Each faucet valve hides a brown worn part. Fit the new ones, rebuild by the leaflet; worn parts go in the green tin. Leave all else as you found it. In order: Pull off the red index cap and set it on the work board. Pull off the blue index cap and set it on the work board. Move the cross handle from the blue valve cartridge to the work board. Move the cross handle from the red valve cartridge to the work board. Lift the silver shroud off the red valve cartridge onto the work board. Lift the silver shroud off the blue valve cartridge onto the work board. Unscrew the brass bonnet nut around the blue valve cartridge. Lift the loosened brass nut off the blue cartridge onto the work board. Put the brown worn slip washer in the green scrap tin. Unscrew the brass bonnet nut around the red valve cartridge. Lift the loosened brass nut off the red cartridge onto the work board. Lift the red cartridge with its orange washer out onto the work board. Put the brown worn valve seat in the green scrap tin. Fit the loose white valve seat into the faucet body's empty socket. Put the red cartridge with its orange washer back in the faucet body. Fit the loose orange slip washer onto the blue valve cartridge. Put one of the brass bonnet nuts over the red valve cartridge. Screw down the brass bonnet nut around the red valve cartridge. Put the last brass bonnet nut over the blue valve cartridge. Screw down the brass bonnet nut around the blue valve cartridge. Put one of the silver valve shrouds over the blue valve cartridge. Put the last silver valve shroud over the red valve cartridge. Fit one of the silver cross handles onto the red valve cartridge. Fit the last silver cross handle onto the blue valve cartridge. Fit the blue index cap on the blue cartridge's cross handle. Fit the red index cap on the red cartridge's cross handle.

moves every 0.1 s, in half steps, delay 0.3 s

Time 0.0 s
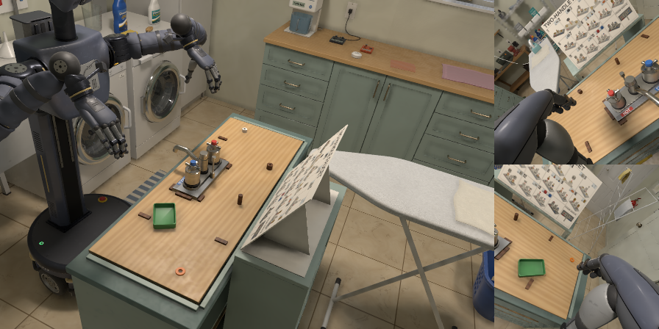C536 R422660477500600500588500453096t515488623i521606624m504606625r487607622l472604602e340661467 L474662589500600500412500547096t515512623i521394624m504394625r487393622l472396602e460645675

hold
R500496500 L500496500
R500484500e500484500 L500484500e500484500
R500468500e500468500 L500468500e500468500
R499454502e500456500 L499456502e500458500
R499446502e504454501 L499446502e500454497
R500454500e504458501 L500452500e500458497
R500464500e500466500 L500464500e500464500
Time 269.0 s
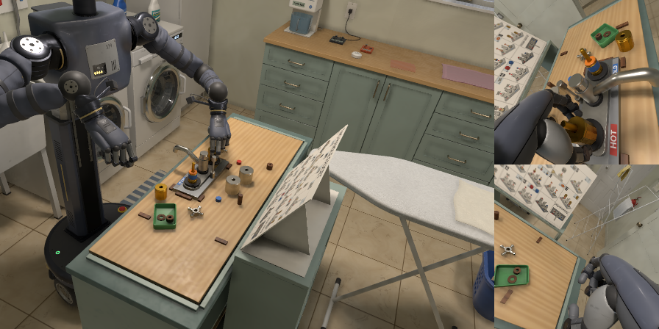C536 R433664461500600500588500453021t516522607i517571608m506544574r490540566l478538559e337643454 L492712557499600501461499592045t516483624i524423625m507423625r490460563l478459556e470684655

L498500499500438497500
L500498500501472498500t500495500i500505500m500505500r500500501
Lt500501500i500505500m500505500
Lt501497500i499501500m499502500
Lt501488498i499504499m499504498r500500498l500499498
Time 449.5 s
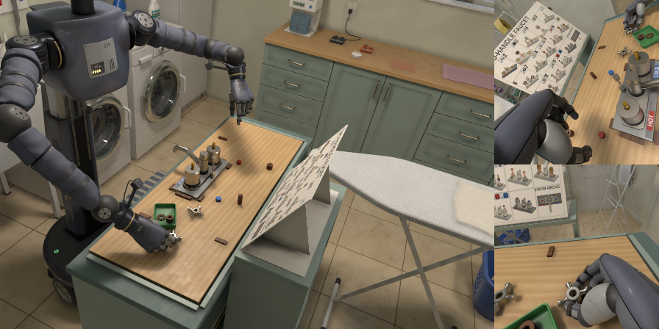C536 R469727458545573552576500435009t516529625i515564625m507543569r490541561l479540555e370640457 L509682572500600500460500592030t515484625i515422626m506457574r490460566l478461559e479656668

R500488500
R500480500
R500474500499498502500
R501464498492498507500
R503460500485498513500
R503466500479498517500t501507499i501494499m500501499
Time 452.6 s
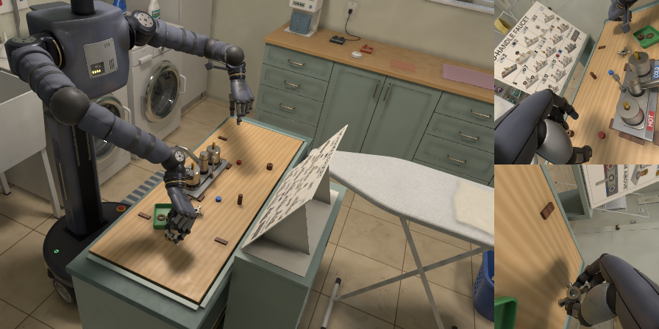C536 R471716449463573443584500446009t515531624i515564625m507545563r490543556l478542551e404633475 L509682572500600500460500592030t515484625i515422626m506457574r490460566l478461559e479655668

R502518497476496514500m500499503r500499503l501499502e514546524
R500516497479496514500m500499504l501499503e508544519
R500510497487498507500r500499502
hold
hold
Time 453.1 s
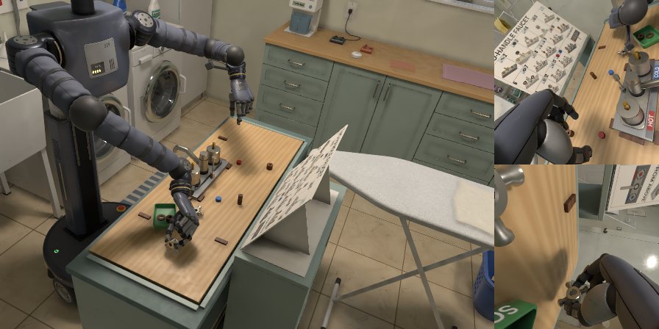C536 R472720448456553428585500448009t516530624i515565625m507544566r490542559l479540553e410643482 L510682572500600500460500592030t515484625i515422626m506457574r490460566l478461559e479655669

hold
hold
R492504501500494500500
R483508502500490500500
R485510503500492500500
R494510501
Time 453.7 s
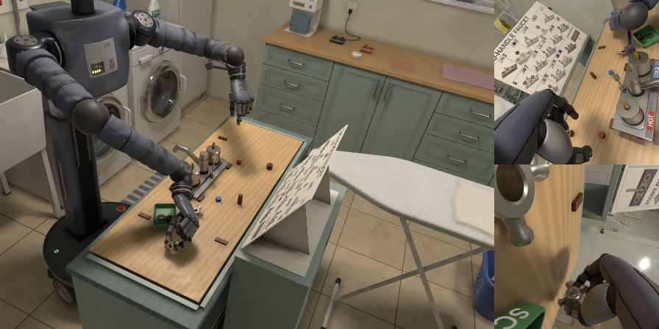C536 R471721448457552426586500450009t516530624i515565625m507544567r490541560l479540554e410644482 L510682572500600500460500592030t515484625i515422626m506457574r490460566l478461559e479655669

R499510502
R500508500
hold
hold
hold
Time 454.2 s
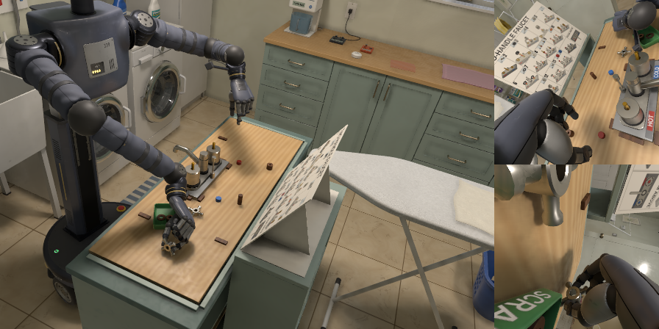C536 R470724448460551424588500453009t516530624i515565625m507544567r490541560l479540554e408644481 L509682572500600500460500592030t515484625i515422626m506457574r490460566l478461559e479655669

Rt500502500i500497500
Rt500499500i500499500
Rt500498500i500501500
Rt500497500i500503500
Rt500496500i500504500
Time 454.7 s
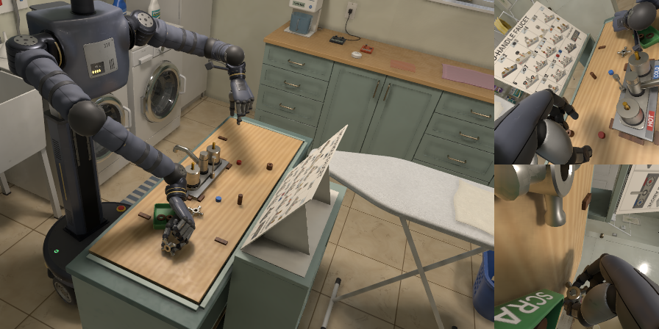C536 R470724448459552424588500453010t516530625i515565626m507544567r490541560l479540554e408645481 L509682572500600500460500592030t515484625i515422626m506457574r490460566l478461559e479655669

Rt500492500i500508500m500500502r500500502l500500501
Rt500485500i500515500m500499503r500499503l500500502
Rt500484500i500516500m500499505r500499504
Rt499488500m500500504r500499503l500500502
Ri500504499m499500503r500500502
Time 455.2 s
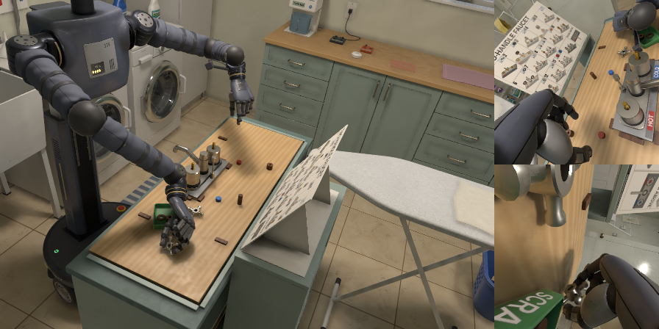C536 R470724448459552424588500453024t516520625i515575626m507544569r490541562l478540555e408645481 L509682572500600500460500592030t515484625i515422626m506457574r490460566l478461559e479655669

Rm499500502r500500502l500500502
hold
hold
hold
Rl501499501
hold
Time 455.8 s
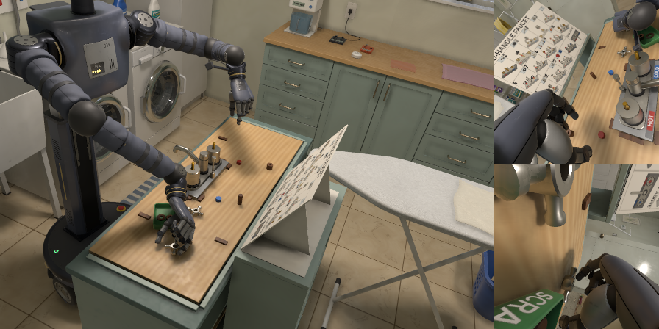C536 R470724448459552424588500453041t515508625i515585625m506543574r490540566l479539559e408645481 L509682572500600500460500592030t515484625i515422626m506457574r490460566l478461559e479655669

hold
R500488500 L501500506t500498500i500502500
R500476500501502498500 L505498514
R500462500512504494500 L509496525
R502458501524508488500 L513494535
R504460498529510482500 L515494547
R504470498530510480500 L518494555
R503476500530508480500 L522494560
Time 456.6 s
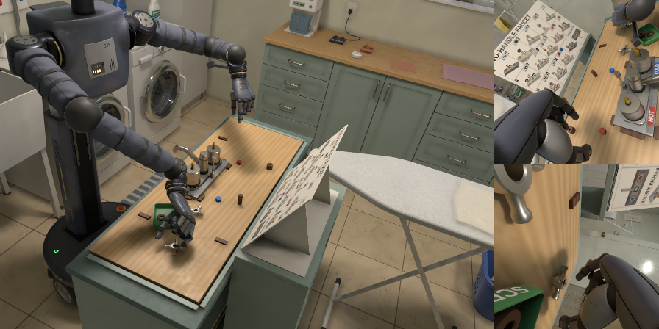C536 R470717448460559430587500450041t515508625i515585625m506543574r490540566l479539559e406638477 L511681577500600500460500592028t515483625i515424626m506457574r490460566l478461559e478653672

R503478500529508482500 L523494566
R501484498529510482500 L525492570
R502486497529510479500 L525492570
R502490497529510479500 L523492568
R502494497527510478500 L521492567
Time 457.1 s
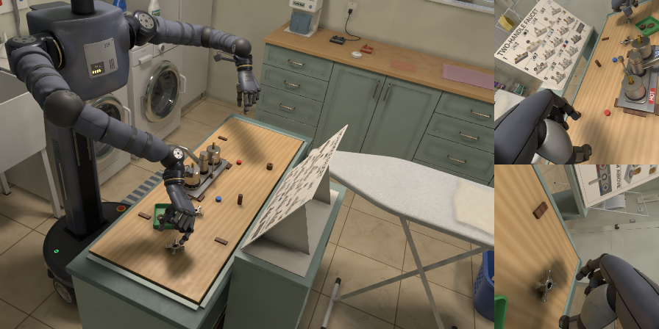C536 R471712449467582453582500443041t515508625i515585625m506543574r490540566l479539559e397633469 L517680594500600500460500592027t515483625i515424626m506457574r490460566l478461559e471646684

R501500498527510478500 L522492563
R500504497527508478500 L522492557
R500508497527508478500 L518496549
R501510498526510477500 L514496541
R501512498527510475500 L510498530
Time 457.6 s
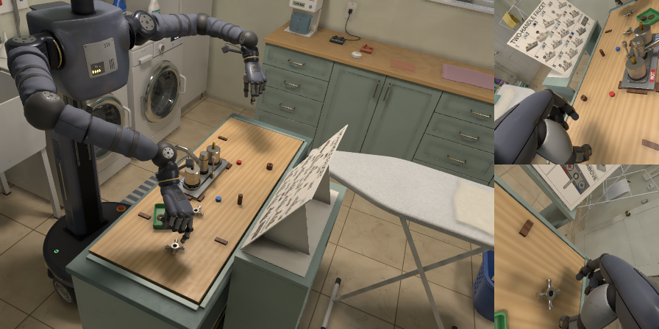C536 R472711449482596478577500436041t515508625i515585625m506543574r490540566l479539559e388633464 L523678611500600500460500592027t515483625i515424626m506457574r490460566l478461559e464636693

R500512497524508478500 L507498518
R498508499515506487500 L504498508
R500504500 L500500503
hold
hold
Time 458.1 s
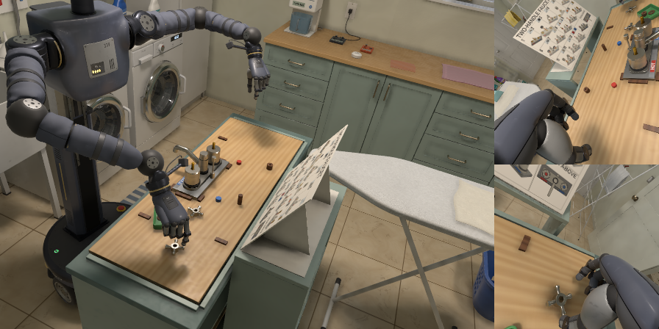C536 R473714450499600499572500430041t515508625i515585625m506543574r490540566l479539559e381636460 L525677618500600500460500592027t515483625i515424626m506457574r490460566l478461559e461632695

hold
hold
Ri500501501m500500501
Rt500495500i502506501m500501512
Rt500488500i505513501m499515535
Rt500483499i506514499m499537546
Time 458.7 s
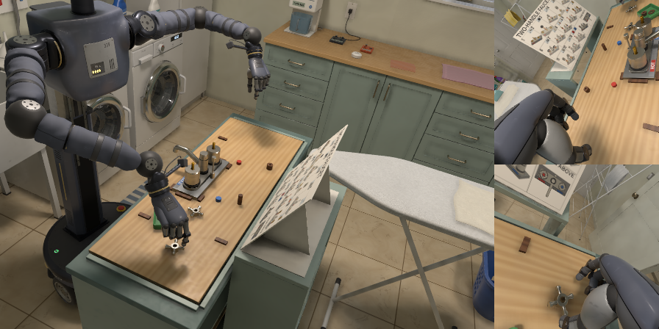C536 R473714450500600500571500430041t515508625i515586625m506543574r490540566l479539559e380637460 L525677618500600500460500592027t515483625i515424626m506457574r490460566l478461559e461632695

Rt500485498i506514498m501557536
Rt500491498i504508498m501543517
Rm501527502
Rm501512499
hold
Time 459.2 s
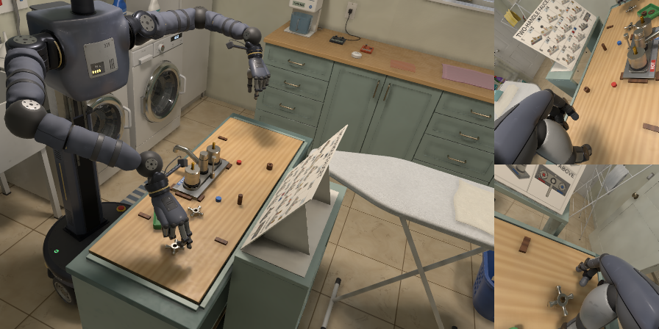C536 R473714450500600500571500430096t515489623i523606624m506595626r490540566l479539559e380637460 L525677618500600500460500592027t515483625i515424626m506457574r490460566l478461559e461632695

hold
hold
hold
hold
hold
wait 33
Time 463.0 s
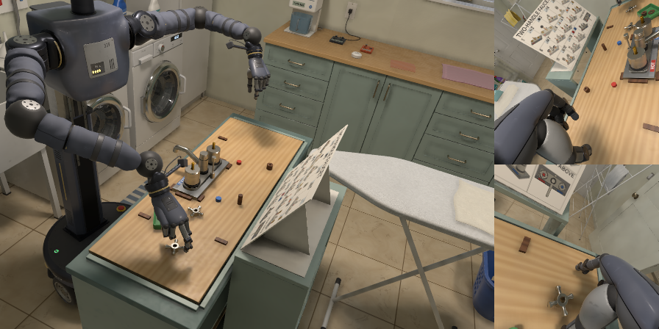C536 R473714450500600500571500430096t515488623i523604625m507606625r490540566l479539559e380637460 L525677618500600500460500592027t515483625i515424626m506457574r490460566l478461559e461632695

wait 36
Rt500512501i500494500m500493500
Rt500517501i500488500m500487500
Rt500516501i500488500m500487500
Rt500514500i500489500m500487500
Rt500512500i500487500m500488500
Rt500506500i500488500m500488500
Rt500504500i500495500m500495500
Rt500502500i500497500m500495500
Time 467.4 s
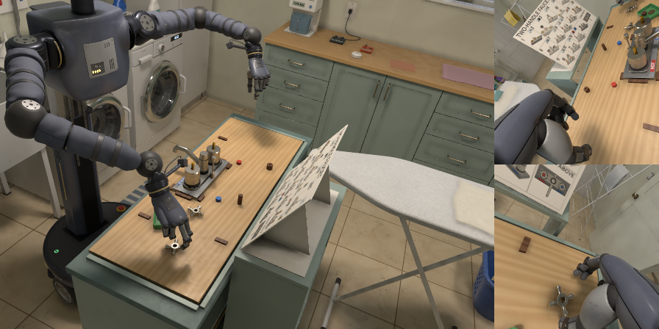C536 R473714450500600500571500430065t515509624i523588625m507589625r490540566l479539559e380637460 L525677618500600500460500592027t515483625i515424626m506457574r490460566l478461559e461632695

Rm500499500
Rt500500501m500499500
Rt500502500i500499500m500499500
Rt500501500
R500508500t500503500i500498500
R500526500t500499500i501500500m500499500
R500542500501500498500t500499500i500501500
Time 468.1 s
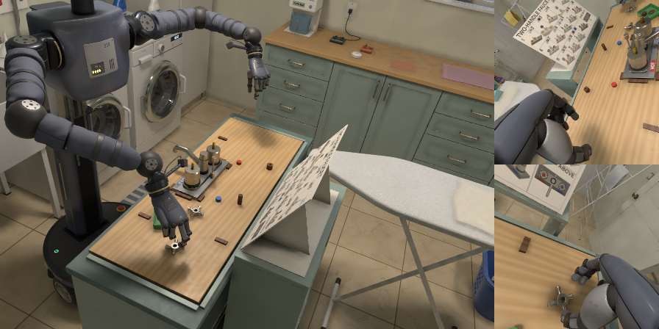C536 R473714450500600500571500430048t515516624i523578625m507579625r490540566l479539559e380637460 L525677618500600500460500592027t515483625i515424626m506457574r490460566l478461559e461632695

R500546500t500499500i500501500
R500538497
R500528500
R500516500
R500508500
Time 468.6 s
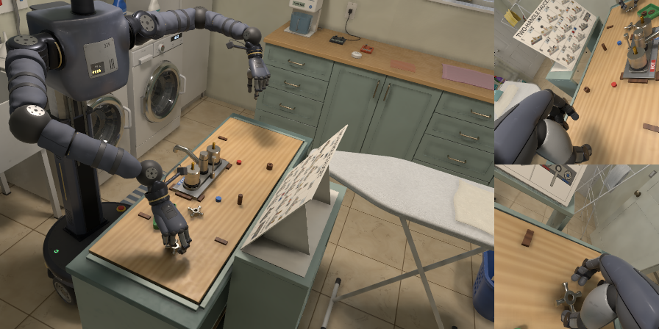C536 R473723450500600500571500430048t515515624i524578625m506579625r490540566l479539559e381641461 L525677618500600500460500592027t515483625i515424626m506457574r490460566l478461559e461632695

hold
hold
Rt500507500i500493500m500494500
Rt500512500i500488500m500488500
Rt500512500i500488500m500488500
Rt500511500i500489500m500489500
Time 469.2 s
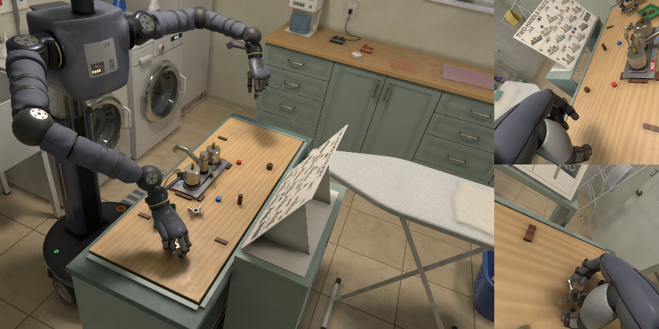C536 R473726449500600500571500430048t515515624i524578625m506579625r490540566l479539559e382643462 L525677618500600500460500592027t515483625i515424626m506457574r490460566l478461559e461632695

Rt500500499i500499500m500499500
Rt501504498i500498499m499499499
Rt501510497i499497498m499497498r500500497l500500498
Rt501512497i499495498m499496498
Rr500500497l501500497
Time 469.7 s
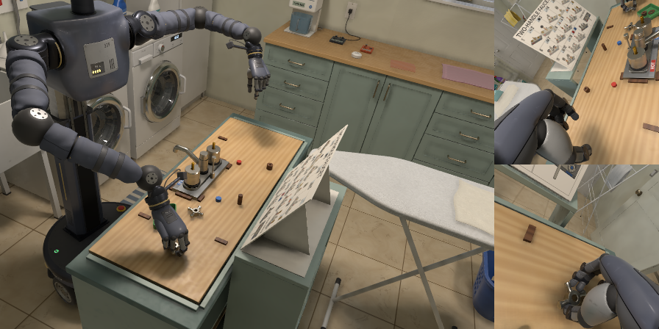C536 R473726449500600500571500430029t515524625i524567626m507568626r490540566l479539559e382643462 L525677618500600500460500592027t515483625i515424626m506457574r490460566l478461559e461632695

Rt501511498i500494499m500495498r500500497
Rl501501498
Rr500500497l500500498
Rl500500498
R500492503500498500500r500501497l500500498
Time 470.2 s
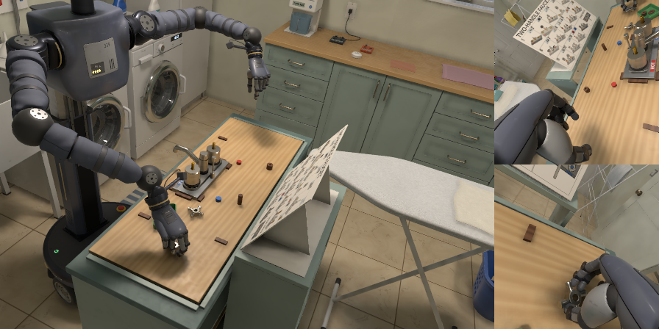C536 R473726449500600500571500430026t515526624i523567625m506567625r490540562l479539556e382643462 L525677618500600500460500592027t515483625i515424626m506457574r490460566l478461559e461632695

R501474506500492500500
R502454517500484500500r500501498l500501498
R507440541500474500500
R511436564500468500500r500501498
R515442582500468500500
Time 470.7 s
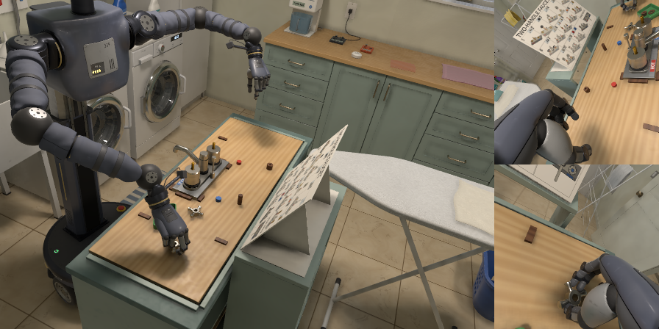C536 R474722450500600500574500433026t515526624i524566625m507567625r490541558l479540553e381640461 L526677618500600500460500592027t515483625i515424626m506457574r490460566l478461559e461632695

R516452591500470500500l500501499
R518458595500474500500r499501499
R518462597500476500500
R517466599502476501500
R517466599502478501500
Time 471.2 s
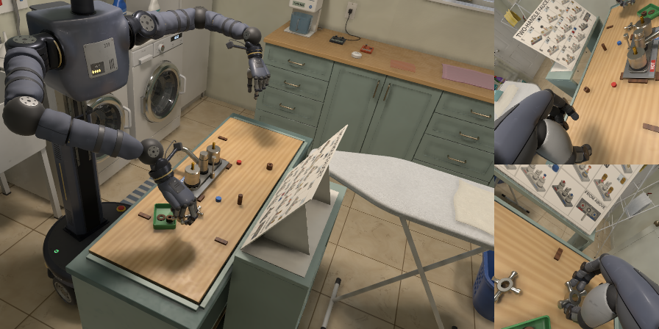C536 R476709467501600500588499453026t515526624i524566625m507567625r490542556l478541551e380634460 L525677618500600500460500592027t515483625i515424626m506457574r490460566l478461559e461632695

R517470599500480500500
R519474600500478500500
R519476600500478500500e543480526
R519476603502480501500e545480530
R519480603502480501500 Le502500501
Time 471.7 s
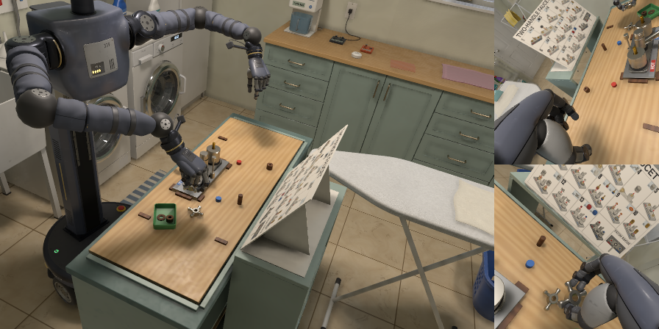C536 R481700493500600500596500472026t515526624i524566625m507567625r489542556l478542551e388630464 L525677618500600500460500592027t515483625i515424626m506457574r490460566l478461559e461632695

R517482602500478500500 L500498500
R519482600501476498500
R517488602500476500500
R519488603500476500500
R519494603500472500500
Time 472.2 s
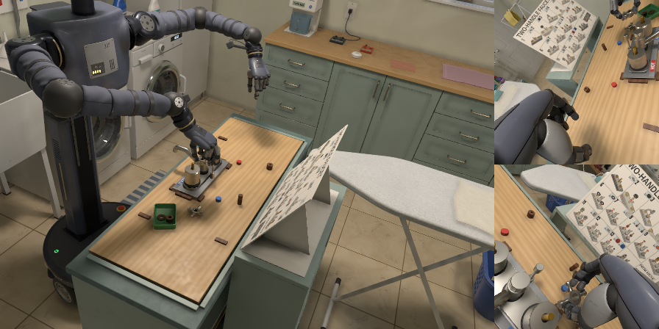C536 R487694523500600500600500494026t515526624i524566625m507567625r489542556l478542551e403626474 L526677618500600500460500592027t515483625i515424626m506457574r490460566l478461559e461632695

R517502599501468498500
R514508587501466498500
R511516564501466498500
R508520539501470498500
hold
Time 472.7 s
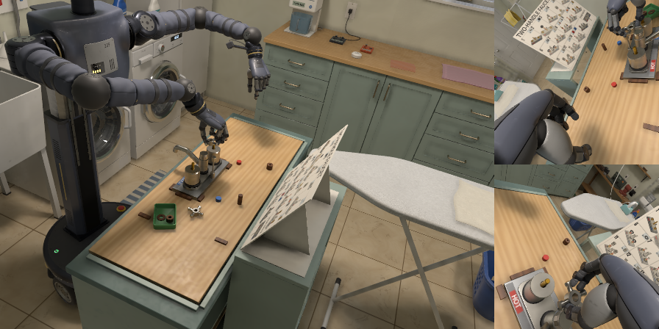C536 R491693550500600500598500520026t515526624i524566625m507567625r489542556l478542551e415627487 L526677618500600500460500592027t515483625i515424626m506457574r490460566l478461559e461632695

hold
R498498499500500500500
hold
hold
R501502498
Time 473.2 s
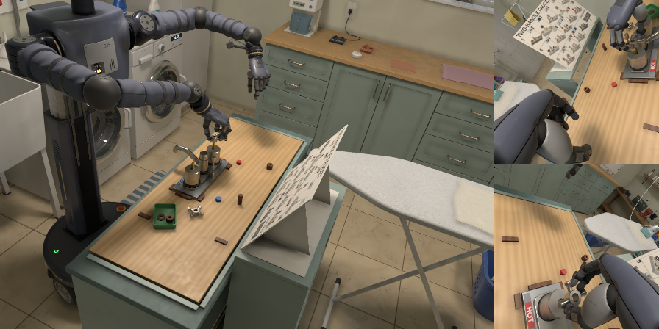C536 R493696557501600500593499536026t515526624i524566625m507567625r489542556l478542551e417629490 L526677618500600500460500592027t515483625i515424626m506457574r490460566l478461559e461632695

R503506500
R503510500
R500510500
R498510499
R498508499
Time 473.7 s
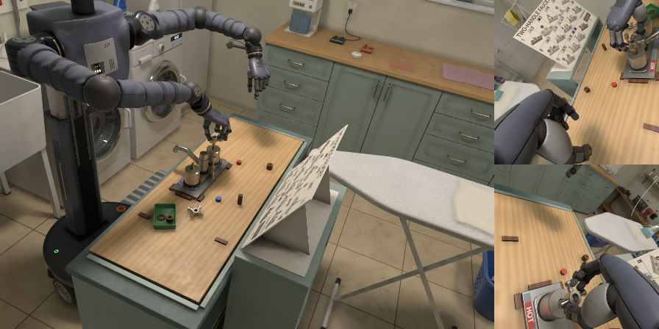C536 R493697557500600500593500536026t515526624i524566625m507567625r489542556l478542551e417630490 L526677618500600500460500592027t515483625i515424626m506457574r490460566l478461559e461632695

R500506500
hold
hold
hold
R498506499
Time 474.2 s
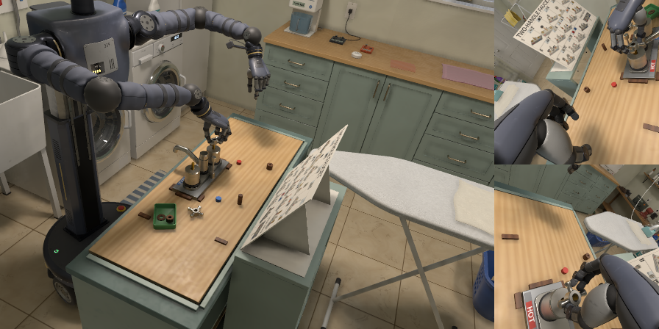C536 R493699557500600500593500536026t515526624i524566625m507567625r489542556l478542551e417631490 L525677618500600500460500592027t515483625i515424626m506457574r490460566l478461559e461632695

R498514499
R500518500
R500518500
R500516500
R500512500
R499508502
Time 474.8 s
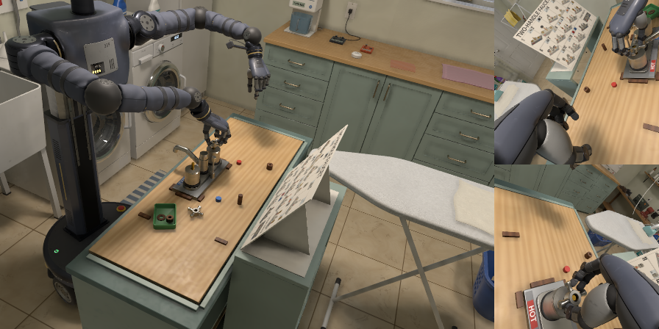C536 R493702557500600500593500536026t515526624i524566625m507567625r489542556l478542551e417633491 L526677618500600500460500592027t515483625i515424626m506457574r490460566l478461559e461632695

hold
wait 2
Rt501505499i500497499m500498499
Rt499500500i500499500m500499500
Rt500499500i500502500m500502500
Rt500498500i500503500m500503500
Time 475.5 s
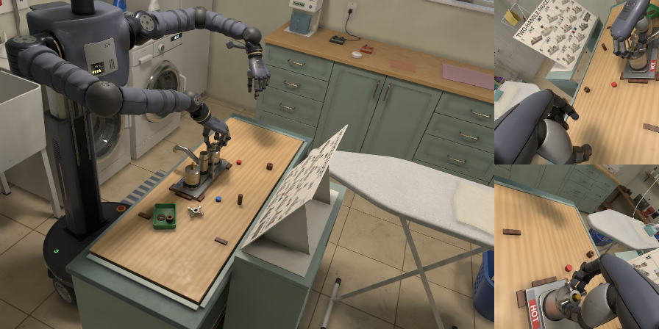C536 R493704557500600500593500536027t515525624i524566625m507567625r489542556l478542551e417634491 L526677618500600500460500592027t515483625i515424626m506457574r490460566l478461559e461632695

Rt500497500i500504500m500504500
Rt500494500i500507500m500506500r500499502l500499501
Rt500496500r501497503l501497503
Rr500499506l501498505
Rr500499504l501499503
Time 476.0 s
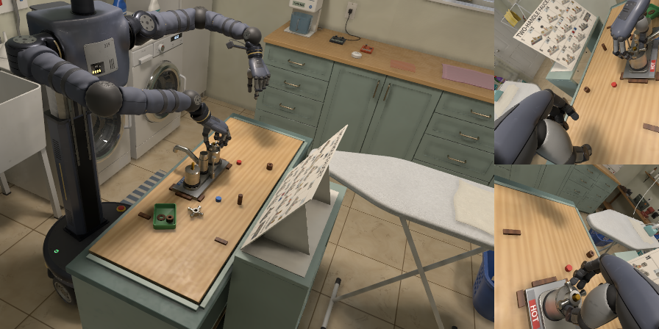C536 R493704557500600500593500536034t514522624i524570625m507571625r489542556l478542551e417634491 L525677618500600500460500592027t515483625i515424626m506457574r490460566l478461559e461632695

Rr500500503l500500502
R500486500t501496500i500503500m500503500r500500502l500500502
R500460500r500500502
R498448496500508500500r500500502
R499456492500520500500t500499500r500500502l501500502
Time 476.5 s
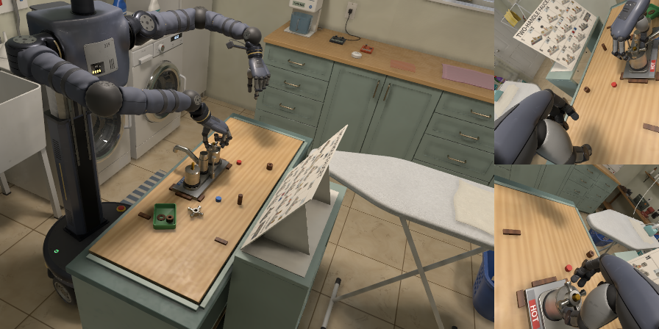C536 R493703557500600500593500536043t515518624i524576625m507576625r490540562l478539556e417633491 L526677618500600500460500592027t515483625i515424626m506457574r490460566l478461559e461632695

R496470482500532500500r500500502
R496478469500538500500r500500502
R495486458500538500500l500500501
R492490448500538500500
R492494438499538502500
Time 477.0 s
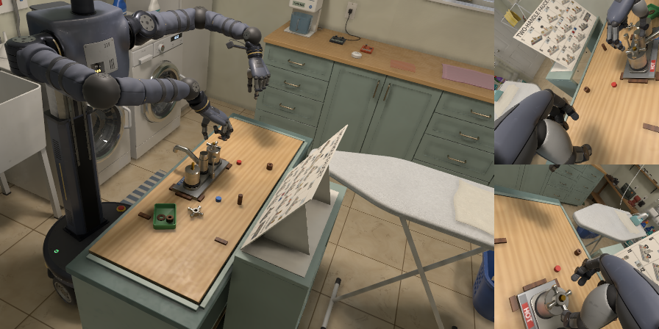C536 R493694554501600500598499520048t515515624i524578625m507578625r490540565l479539559e417628490 L525677618500600500460500592027t515483625i515424626m506457574r490460566l478461559e461632695

R491500430499538502500
R489504426500538500500
R487508419500538500500
R486512416500538500500
R488516415499538502500
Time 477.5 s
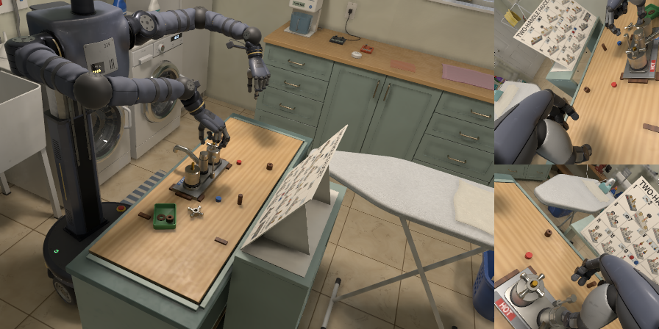C536 R491692539500600500599500484048t515515624i524578625m507578625r490540566l479539559e413626485 L525677618500600500460500592027t515483625i515424626m506457574r490460566l478461559e461632695

R488518415499538502500
R488520415500538500500
R489522416500538500500
R490524419499538502500
R489528426499538502500
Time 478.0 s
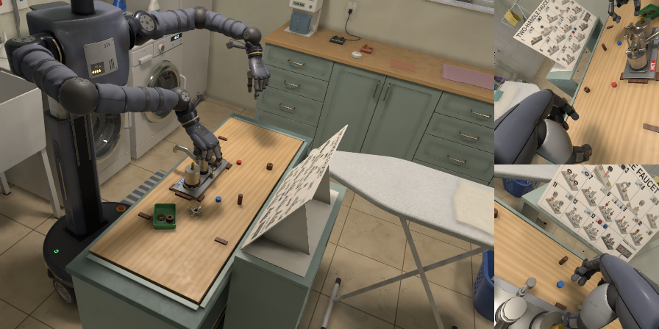C536 R487696514500600500585500448048t515515624i524578625m507578625r490540566l479539559e405628476 L526677618500600500460500592027t515483625i515424626m506457574r490460566l478461559e461632695

R489530433500538500500
R491530440498540499500
R494530449498540499500
R497530462500538500500
R496530472500538500500
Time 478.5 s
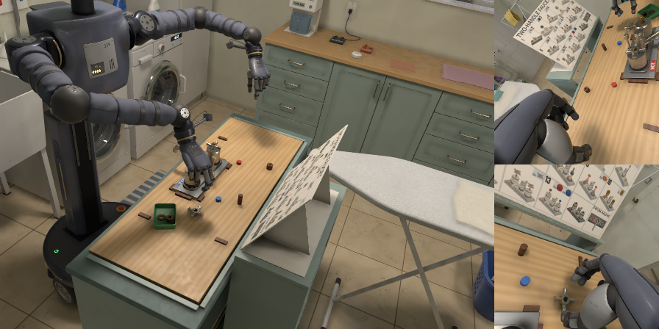C536 R484704495500600500562500421048t515515624i524578625m507578625r490540566l479539559e402632474 L525677618500600500460500592027t515483625i515424626m506457574r490460566l478461559e461632695

R497538485499530502500
R499550494499516502500
R498546499500506500500
R500524500
hold
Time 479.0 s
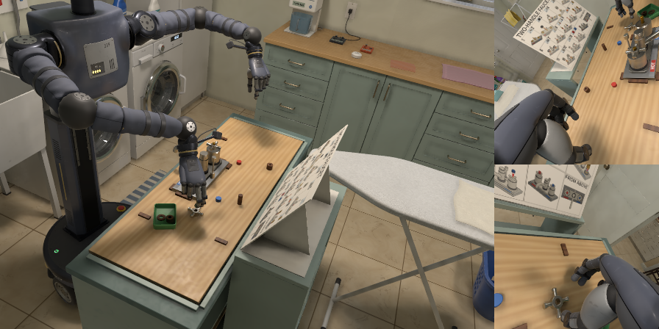C536 R484712488500600500538500407048t515515624i524578625m507578625r490540566l479539559e405637476 L525677618500600500460500592027t515483625i515424626m506457574r490460566l478461559e461632695

hold
hold
hold
R493492499500486500500
R486486502500470500500
R479488504500462500500
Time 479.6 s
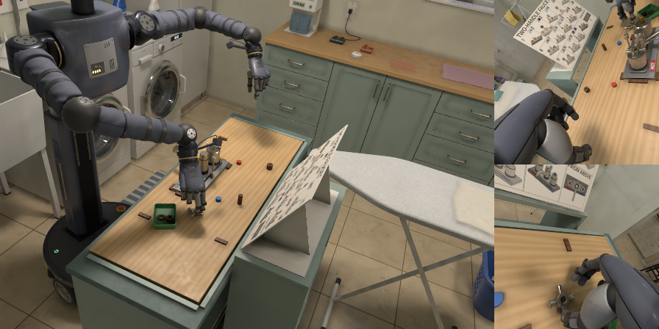C536 R484717488500600500536500407048t515515624i524578625m507578625r490540566l479539559e406641478 L525677618500600500460500592027t515483625i515424626m506457574r490460566l478461559e461632695

R474496505500462500500
R471502505500462500500
R472506506500462500500
R477512507500462500500
R482518504500466500500
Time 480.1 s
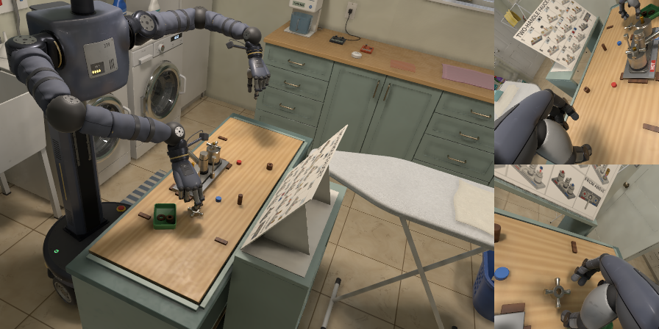C536 R478715489500600500564500423048t515515624i524578625m507578625r490540566l479539559e397637470 L525677618500600500460500592027t515483625i515424626m506457574r490460566l478461559e461632695

R490532500500478500500
R497544500
R500540500
R497534500502500501500
R496534499t502509500i500492500m499492500
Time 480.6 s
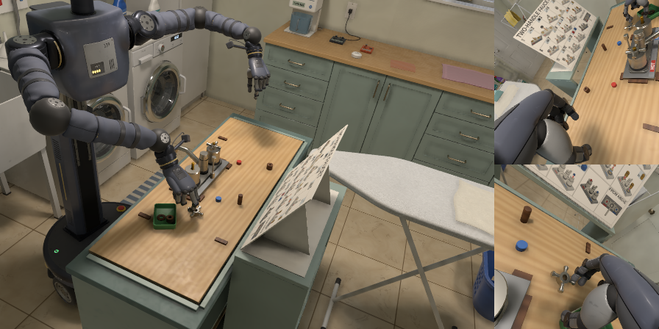C536 R475721490500600499580499440049t514514624i524578625m507578625r490540566l479539559e392639467 L525677618500600500460500592027t515483625i515424626m506457574r490460566l478461559e461632695

R495534496t503512501i500488500m499488500
Ri500488500m500488500
Rt504511501i500494500m500490500
Rt505512500i500495500m500495500
Rt505514500i500496500m500497500
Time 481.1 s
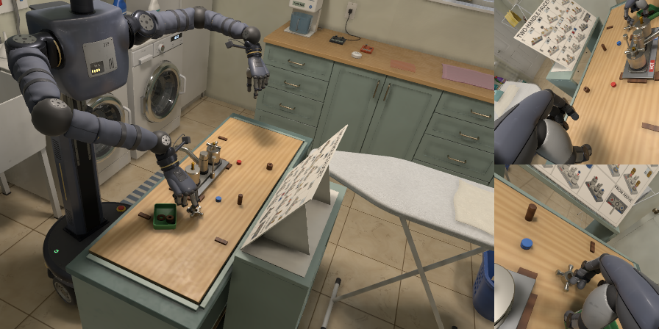C536 R475721491499600501581501441035t510517624i524567626m506567625r490540566l479539559e393639467 L525677618500600500460500592027t515483625i515424626m506457574r490460566l478461559e461632695

Rt505507499i500497499
Rt505512498i499496499m500496499r500500498l500500499
Rt505517497i499494499m500494498r500500497l501500497
Rt505518497r500500497
R499534489i500496499r500500497l501501497
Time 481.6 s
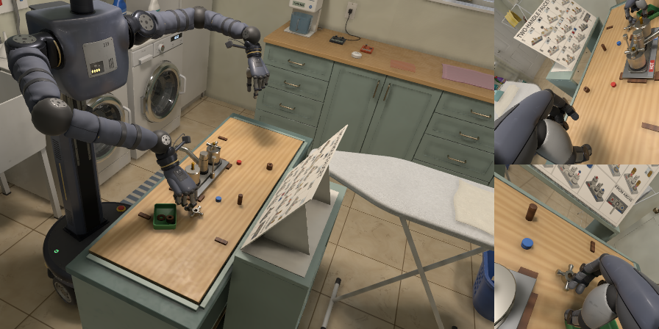C536 R475721491498600501580502441028t510519624i524561625m506561625r490540566l479539559e393639467 L525677618500600500460500592027t515483625i515424626m506457574r490460566l478461559e461632695

Rr500500497l501501498
Rt501504500r500500497l500500498
Ri500502501r500500497l500500498
Rt500502500l500500498
Rt499495503i501506502m500505502r500501505l500500502
